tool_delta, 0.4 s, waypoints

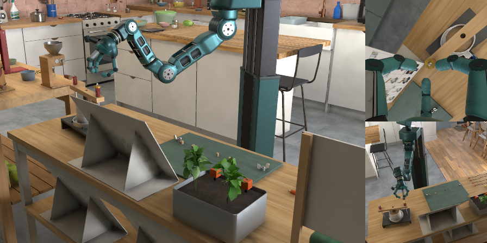R -355 417 1715, -39 90 -21, 51 40 76, 38, tips 0 -27 137, 23 13 136, -23 13 136. Base. Camera 713, 0 34 94, 100 0 0

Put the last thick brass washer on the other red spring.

R501495492506504502501t500500500i500500500m500500500 B500500500
